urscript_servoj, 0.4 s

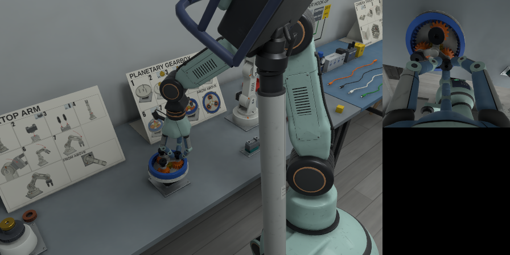R joints -31 3 117 -7 50 140, 324 196 909, 0 1 -100, -26 -97 -1, 20, tips 0 -18 147, 15 10 146, -16 9 146. Torso joints 147. Base. Camera -353 646 1586, 65 -49 -58, -61 -79 -1
servoj([-0.5443, 0.0440, 2.0421, -0.1260, 0.8778, 2.4504])
rq_move(219)
set_thumb([0.000, -0.018, 0.147])
set_index([0.015, 0.010, 0.146])
set_middle([-0.016, 0.009, 0.146])
set_torso([0.147])
set_base([0.000, 0.000, 0.0000])

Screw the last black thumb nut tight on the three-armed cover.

servoj([-0.5458, 0.0371, 2.0380, -0.1259, 0.8890, 2.4378])
rq_move(243)
set_thumb([0.000, -0.017, 0.146])
set_index([0.015, 0.009, 0.146])
set_middle([-0.015, 0.008, 0.146])
